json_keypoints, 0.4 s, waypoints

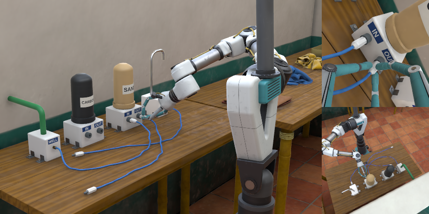R 640 -264 59, 80 -9 -59, 20 -89 41, 11, tips 0 -14 197, 7 4 196, -13 7 198. Camera -509 1387 758, 51 -80 -31, -84 -54 0
{"arm": {"points": [544.3, -253.0, 130.4, 637.1, -250.1, 52.8, 643.3, -277.9, 65.5], "thumb": [0.0, -13.7, 197.3], "index": [6.5, 3.6, 196.4], "middle": [-13.1, 6.9, 198.3]}}

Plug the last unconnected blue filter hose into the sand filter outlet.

{"arm": {"points": [544.1, -253.4, 130.0, 637.1, -251.3, 52.8, 642.9, -277.3, 64.6], "thumb": [0.0, -13.9, 197.2], "index": [6.8, 4.1, 196.6], "middle": [-13.0, 7.3, 198.5]}}
